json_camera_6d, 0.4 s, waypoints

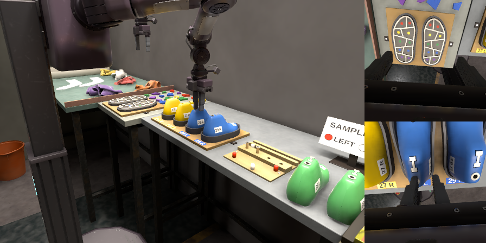R 68 -60 1027, 0 94 35, 60 28 -75, 24. L -219 -405 1372, 0 94 35, 59 28 -76, 110. Base. Camera 430, 0 -94 -35
{"right": {"position": [0.068, -0.060, 1.027], "rotation": [0.803, -0.210, 0.558, 0.597, 0.278, -0.753], "gripper": 0.024}, "left": {"position": [-0.219, -0.405, 1.372], "rotation": [0.809, -0.208, 0.549, 0.587, 0.283, -0.759], "gripper": 0.110}, "base": [0.000, 0.000, 0.000]}

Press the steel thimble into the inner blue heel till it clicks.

{"right": {"position": [0.067, -0.046, 1.032], "rotation": [0.803, -0.209, 0.558, 0.596, 0.276, -0.754], "gripper": 0.024}, "left": {"position": [-0.220, -0.405, 1.372], "rotation": [0.809, -0.208, 0.549, 0.587, 0.282, -0.759], "gripper": 0.110}, "base": [0.000, 0.000, 0.000]}
